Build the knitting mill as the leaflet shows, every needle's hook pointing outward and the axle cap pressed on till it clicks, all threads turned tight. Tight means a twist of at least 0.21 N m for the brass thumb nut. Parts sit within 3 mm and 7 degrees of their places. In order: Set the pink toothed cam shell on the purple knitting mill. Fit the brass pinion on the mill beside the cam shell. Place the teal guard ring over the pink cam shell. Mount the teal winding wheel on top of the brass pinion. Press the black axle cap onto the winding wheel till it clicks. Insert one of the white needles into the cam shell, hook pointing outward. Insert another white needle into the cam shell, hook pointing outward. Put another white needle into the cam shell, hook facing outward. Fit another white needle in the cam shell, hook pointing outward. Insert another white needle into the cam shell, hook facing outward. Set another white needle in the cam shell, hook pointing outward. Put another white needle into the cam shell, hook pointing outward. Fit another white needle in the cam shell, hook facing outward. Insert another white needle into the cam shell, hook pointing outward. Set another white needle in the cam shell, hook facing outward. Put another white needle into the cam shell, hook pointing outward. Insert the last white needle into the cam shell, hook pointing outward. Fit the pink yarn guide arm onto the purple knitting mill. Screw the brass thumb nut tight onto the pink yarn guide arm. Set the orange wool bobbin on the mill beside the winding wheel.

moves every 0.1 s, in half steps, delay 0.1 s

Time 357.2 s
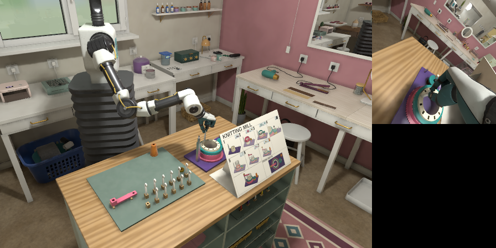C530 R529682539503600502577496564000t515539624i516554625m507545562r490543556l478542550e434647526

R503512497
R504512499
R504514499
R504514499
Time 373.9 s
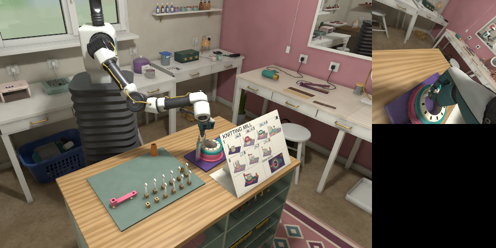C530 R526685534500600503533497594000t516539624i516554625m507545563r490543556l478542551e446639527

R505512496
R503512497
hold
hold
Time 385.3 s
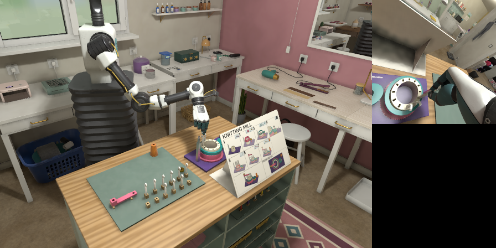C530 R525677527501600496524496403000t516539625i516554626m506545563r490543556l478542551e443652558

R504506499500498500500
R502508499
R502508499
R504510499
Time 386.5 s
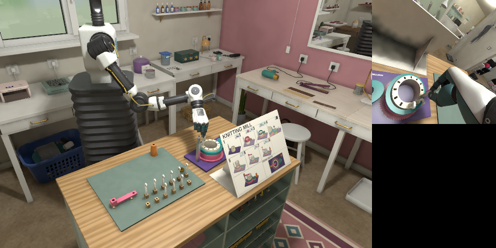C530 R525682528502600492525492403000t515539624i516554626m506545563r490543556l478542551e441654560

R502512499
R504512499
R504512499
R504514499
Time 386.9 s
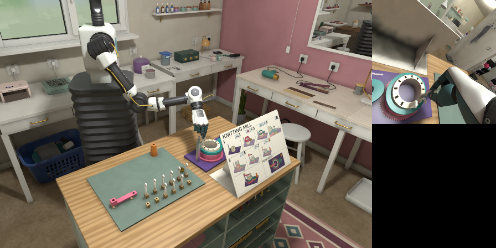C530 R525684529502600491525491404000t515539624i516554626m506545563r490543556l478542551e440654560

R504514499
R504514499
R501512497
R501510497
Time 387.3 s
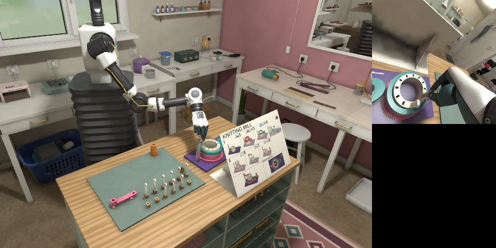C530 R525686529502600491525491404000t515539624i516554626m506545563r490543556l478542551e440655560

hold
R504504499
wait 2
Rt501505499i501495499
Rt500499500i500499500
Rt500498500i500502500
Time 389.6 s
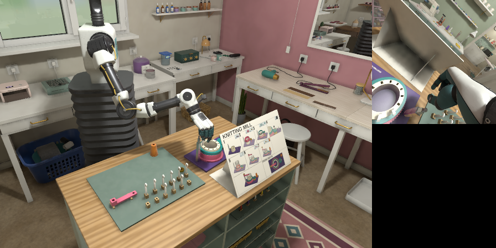C530 R527674503504600496579494439005t515533624i515562626m507544575r490540566l479539559e427647521

R485504435503444503500
R481506437501444504500
R477506436501444502500
R473508439503446501500
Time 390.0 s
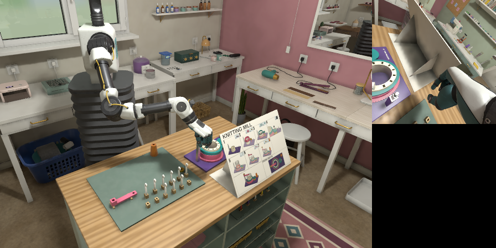C530 R522674490503600498597497477005t515533624i515562626m507544575r490540566l479539559e418631501

R472510440503446503500
R468514441501448504500
R465518444501450502500
R461520446501450502500
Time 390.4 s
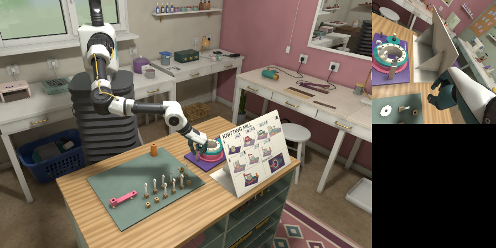C530 R515676480501600499599499513005t515533624i515562626m507544575r490540566l479539559e416620493

R457526447501448502500
R456532449499448503500
R458544457499454503500l500500501
R468554466499464503500
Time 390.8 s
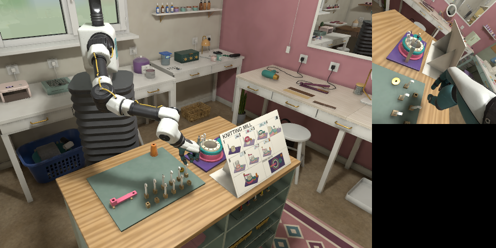C530 R505681470500600500587500548005t515533624i515562626m507544575r490540566l479539559e419617493

R485558480500480500500
R498552488
R503542491
R508530491
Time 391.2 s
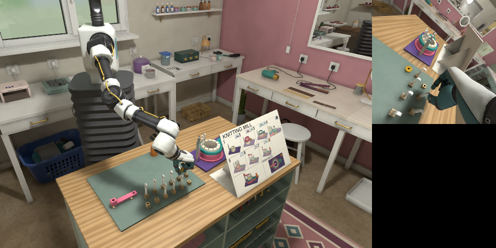C530 R499691466501600500578500563005t515533624i515562626m507544575r490540566l479539560e428622499

R508518491
hold
hold
hold
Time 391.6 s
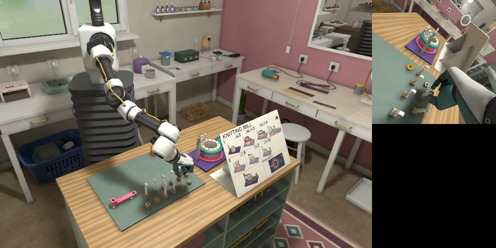C530 R499695466500600500578500562005t515533624i515562626m507544575r490540566l479539560e431623501

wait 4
R509506491
R509508489
hold
hold
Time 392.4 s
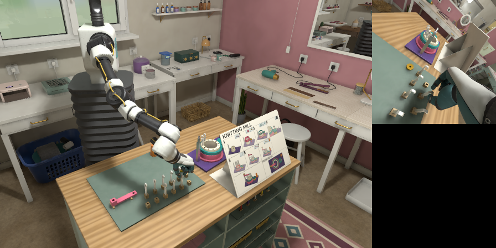C530 R499695466500600500578500562005t515533624i515562626m507544575r490540566l479539560e432623501

R509504491
hold
R508506491
hold
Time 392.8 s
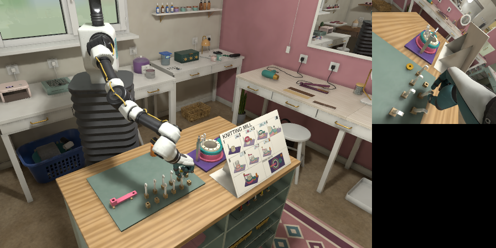C530 R500695466500600499578500562005t515533624i515562626m507544575r490540566l479539560e433622501

hold
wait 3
R509504489
hold
hold
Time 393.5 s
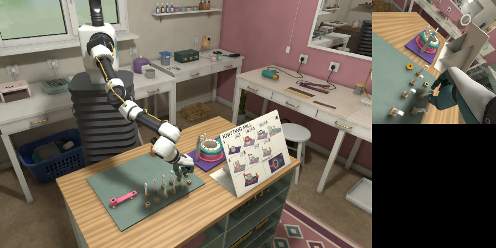C530 R499695466500600499578500562005t515533624i515562626m507544575r490540566l479539560e433622502

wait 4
Rt500504500i501495500
hold
Rt500504500i501494500
Rt500504500i500495500
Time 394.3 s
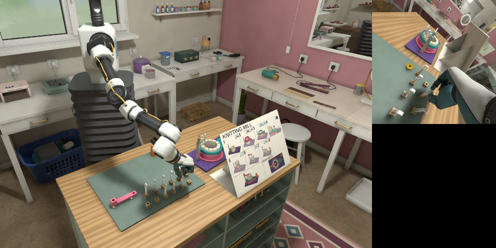C530 R500695466500600499578500562000t515535624i516558626m507544575r490540566l479539560e433622502

Ri500495500
Rt500501500
Rt500503499i501494498m500500499r500500499l500501499
Rt501508497i502491496m500500497r500500497l501500497
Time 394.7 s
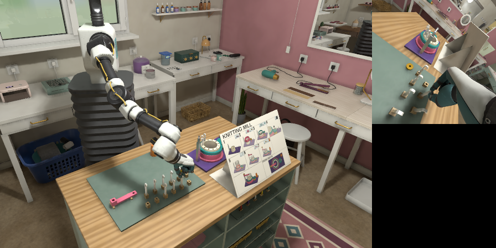C530 R500695466500600499578500562000t515537625i516554626m507544575r490540566l479539560e433622502

Rt501509497l501500497
Rt501511497i501492497m500500497r500500497l501500497
Rt501510497m500500497r500500497l501500497
Ri501491497m500500497r500500497
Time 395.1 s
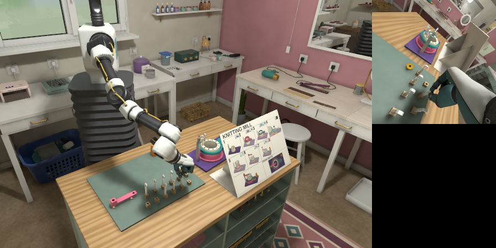C530 R500695466500600499578500562000t515538624i516554626m507544571r490540562l479539556e433622502

Rt502508498i502490497m500500497r500500497l500500498
R507494489
R507470489m500500497r500501497l500501498
R511450496498504501500
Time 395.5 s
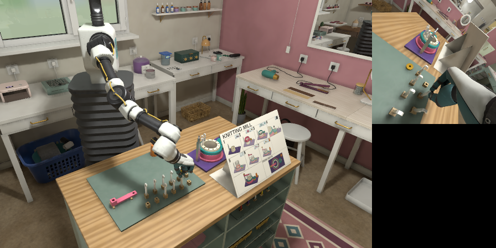C530 R500694466500600500578500562000t515538624i517553626m507544568r491540559l479539554e432622501

R519440513500510500500t501509497m500500497l500501498
R527438529502518499500
R541444547502528499500m500501498r499501499l500501499
R552456567502538499500
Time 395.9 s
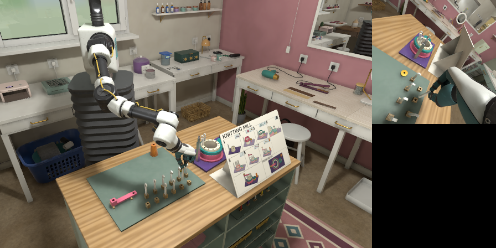C530 R503679470500600498584501554000t515538624i517553626m507544564r491541557l479540552e417613491

R557468576502542499500
R555478577503540497500m500501499r500501499l500501500
R556484574503540497500
R556490572501540497500
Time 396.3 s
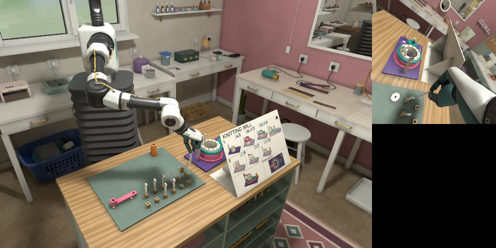C530 R511673485500600499595500530000t515538624i517553626m507545563r490542556l478541551e413611489

R558492571499542496500
R559496575499546496500
R559498577499548496500
R554504573499544498500
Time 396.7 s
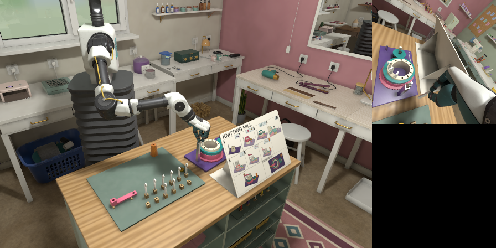C530 R524670504503600499600497495000t515538624i517553626m507546563r490542556l478542551e422639509

R545510565499538498500
R535520547498528501500
R525526532498520501500
R514528516498510501500
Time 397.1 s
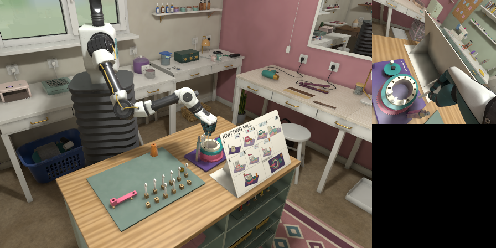C530 R532672516504600499596496472000t515538624i517553626m507546563r490542556l478542551e431648526

R506526504
hold
R504508499500500500500
Rt503509497r500501500
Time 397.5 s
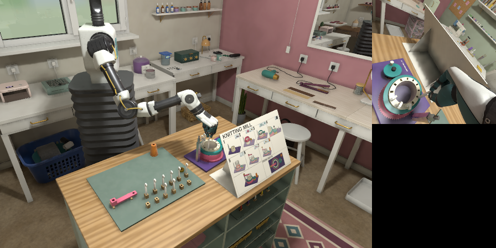C530 R533676518503600498594496467000t515538624i517553626m507546563r490542556l478542551e433651531

hold
hold
hold
R502502499
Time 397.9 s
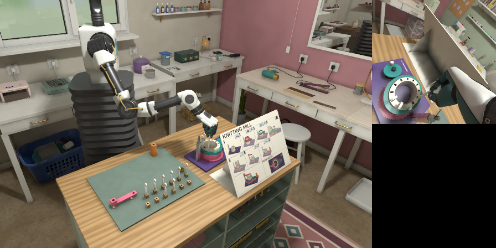C530 R533676519503600497594496467000t516538624i517553626m507546563r490543556l478542551e433651532

R501500502
R501500502
hold
hold
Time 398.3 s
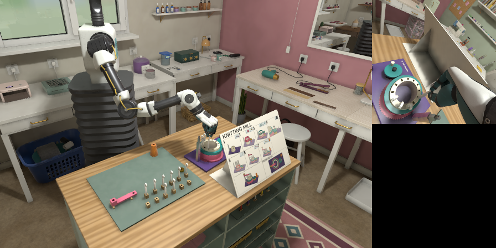C530 R533676519504600497594496467000t516538624i517553626m507546563r490543556l478542551e432651532

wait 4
R508504497500504500500
R510504499500508500500
hold
R506502500
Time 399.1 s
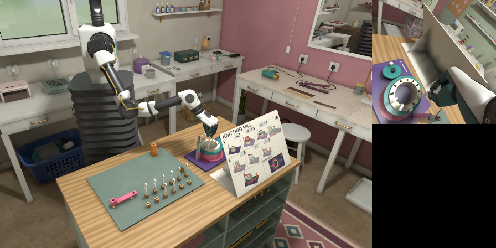C530 R534676519504600497593496464000t516538624i517553626m507546563r490543556l478542551e433651533

hold
hold
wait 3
R503504497500502500500
hold
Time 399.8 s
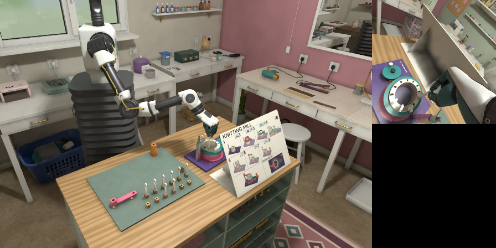C530 R534676519504600497593496464000t516538624i517553626m507546563r490543556l478542551e434651533

R503506497
R503508497
R503510497
R504510499
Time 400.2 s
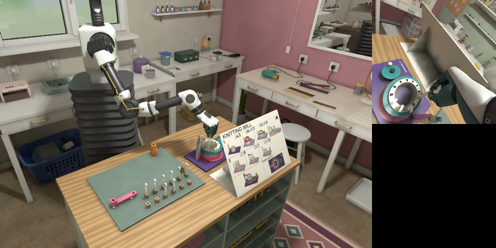C530 R534677519504600497593496463000t516538624i517553626m507546563r490543556l478542551e434651534

R502508499
R502508499
R502510499499500498500
R502512499
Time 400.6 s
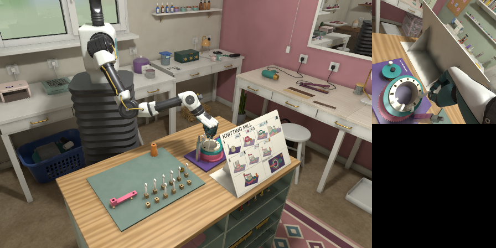C530 R534679519504600497593495463000t516538624i517553626m507546563r490543556l478542551e433652534

R499514498499500496500
R499514498499500496500
R499514498499500496500
R502512499499500496500
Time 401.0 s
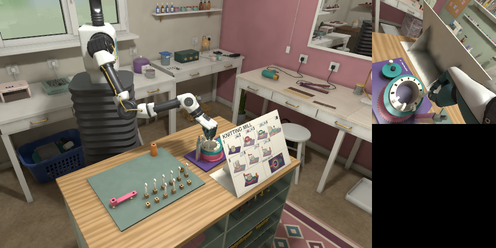C530 R533681519506600496593493463000t516538624i517553626m507546563r490543556l478542551e431653534

R502512499
R502512499
R502514499
R503514497
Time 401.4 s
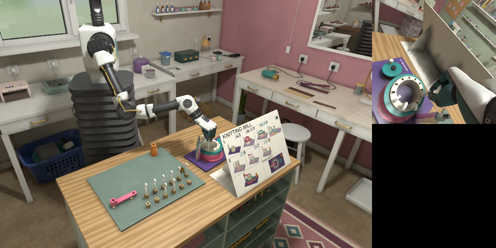C530 R533683520508600496593491463000t516538624i517553626m507546563r490543556l478542551e429654535

R503514497
R503514497
R502514499
R502512499
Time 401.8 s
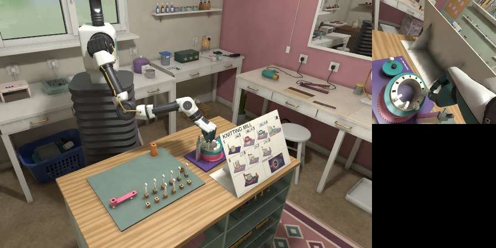C530 R533685519508600496593491463000t516538624i517553626m507546563r490543556l478542551e429654535

R504510499
hold
hold
hold
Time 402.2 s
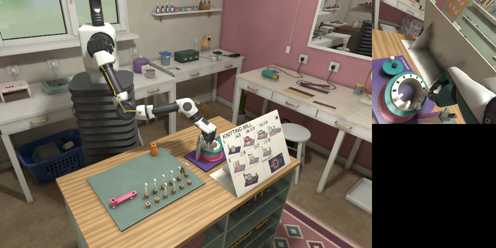C530 R533687519508600496593491463000t516538624i517553626m507546563r490543556l478542551e429654536

Rt500504499i500495499
Rt500499500i500499500
Rt500498500i500502500
Rt500496500i500504500
Rt500494500i499511500m500499503r500499502l500499501
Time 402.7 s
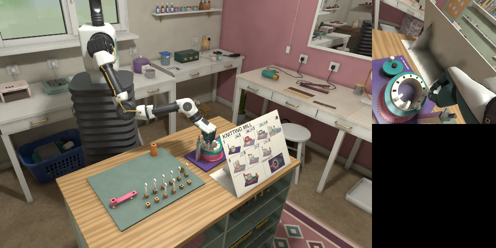C530 R533687519508600496593491463000t515536624i517554626m507546563r490543556l478542551e429654536

Rt500494500i498514500m500499506r500500504l500500503
Rt500498500i499506498r500499504l500499504
Ri500500499m500501504
R504490499m500500502r500497504l501497504
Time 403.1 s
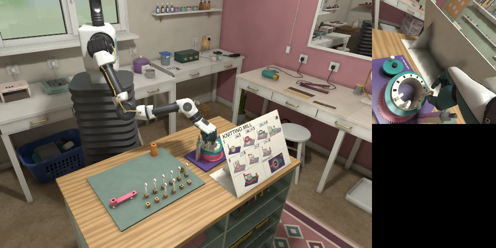C530 R533687519508600496593491463009t515531624i515565626m507544568r490542560l478541554e429654536

R504468499i500498500m500500502r500498504l501498503
R496444489500494500500m499500502r500499504l501499503
R483430474501484502500m499500502
R467442458501472504500m500500502r500500502l500500501
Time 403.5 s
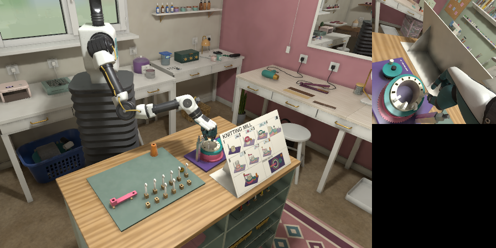C530 R532678518508600496594491466006t515532624i516562626m506545571r490540565l479539558e428651528

R456470443501462504500m500500502l500500501
R448494437501456504500
R445508436502452506500m500499501
R447516435504450505500m500499501
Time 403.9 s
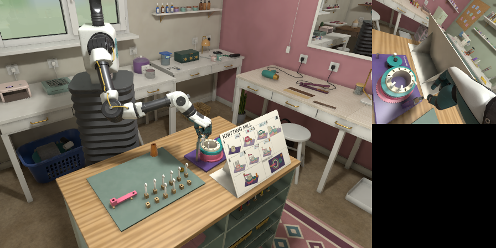C530 R523672508507600497599493489006t515532624i516562626m506545573r490540566l479539560e418640508

R455522441504456505500
R464522449501464504500m500500501
R470524453501468504500
R471526451501468504500
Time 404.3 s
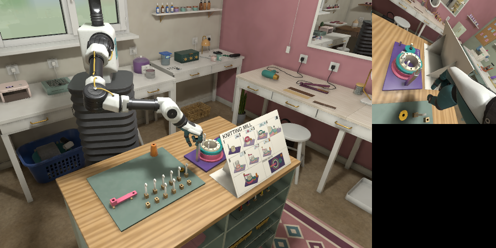C530 R511676496504600500598497522006t515532624i516562625m506544574r490540566l479539560e409613489

R470530449499468503500
R470532447499468503500
R470538449499466504500
R471544451499466504500
